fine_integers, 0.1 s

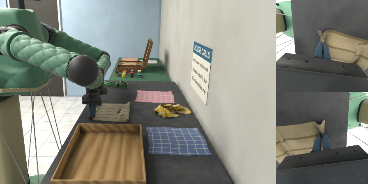R 455 -86 863, 0 0 -100, -100 0 0, 7. L 462 108 863, 0 0 -100, 100 0 0, 2. Base. Camera 720 -1458 1431, 0 96 -29, 100 1 2
45538,-8588,86314,22245,-22154,-38,664,46215,10796,86316,-22179,-22249,18,183,0,0,0

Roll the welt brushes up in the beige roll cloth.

45659,-8632,86106,22256,-22184,-20,601,46317,10827,86101,-22161,-22246,31,0,0,2,4
